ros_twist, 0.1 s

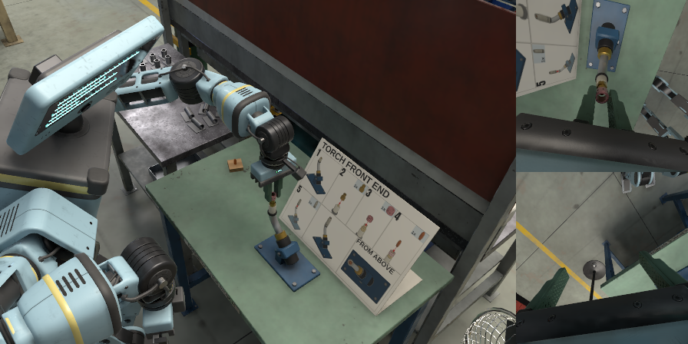R 278 -414 286, 0 0 -100, 0 100 0, 110. L 562 -42 222, 0 -1 -100, -92 -39 0, 19. Base. Camera 380 -843 1090, 13 71 -69, 99 -17 0

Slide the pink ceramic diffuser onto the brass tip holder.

right_twist: {linear: {x: 0.000, y: 0.000, z: 0.000}, angular: {x: 0.00, y: 0.00, z: 0.00}}
right_gripper: {position: 0.110}
left_twist: {linear: {x: -0.001, y: -0.001, z: -0.024}, angular: {x: 0.00, y: 0.00, z: 0.00}}
left_gripper: {position: 0.001}
cmd_vel: {linear: {x: 0.000, y: 0.000}, angular: {z: 0.00}}
